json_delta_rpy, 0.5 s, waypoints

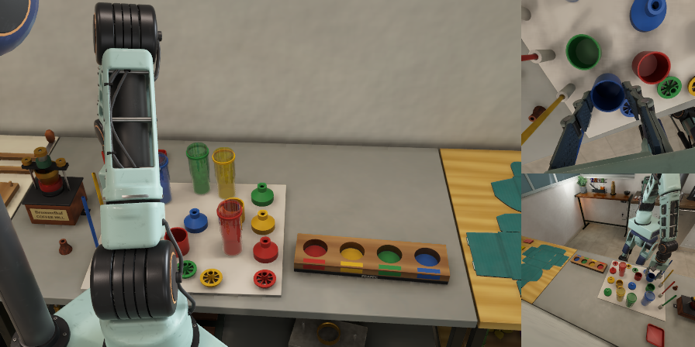R 283 381 86, 0 0 -100, 46 -89 0, 54. Base. Camera -258 -501 1058, 57 52 -64, 65 -76 -3

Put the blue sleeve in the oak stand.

{"arm": {"position": {"x": 17.4, "y": -97.3, "z": 69.0}, "rotation": {"roll": -0.2, "pitch": 0.2, "yaw": -3.8}, "grip": 0.36}}
